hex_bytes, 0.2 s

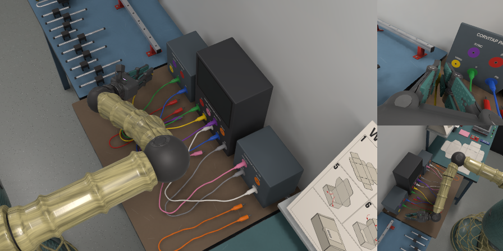R -151 1280 1077, 59 31 75, 78 1 -62, 11. Camera 1333, 0 83 55, 100 0 0

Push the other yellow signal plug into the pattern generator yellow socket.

85F86985E6767FE887FFE
